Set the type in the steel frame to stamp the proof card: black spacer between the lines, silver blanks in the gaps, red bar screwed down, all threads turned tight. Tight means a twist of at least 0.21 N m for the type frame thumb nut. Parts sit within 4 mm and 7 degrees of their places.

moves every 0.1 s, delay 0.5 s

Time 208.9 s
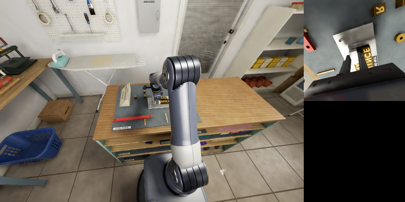C549 R509655383508600501491500600023e520544317 E494549

hold
hold
R500498499
R500492499
R498486497
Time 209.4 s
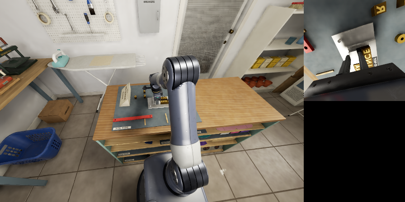C549 R509656383508600501491500600029e520544318 E494549

R490483487500500501500
R480483476499500502500
R471487466499500502500
R466492460499499503508
R465496459499499503500
R465498459499500503500
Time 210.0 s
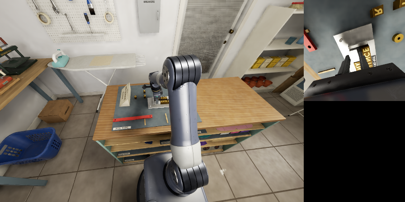C549 R508652382508600501491499600028e520543316 E494549

R467501461499500503500
R470503465499500503500
R479505474
R488504485500499502500
R495505493
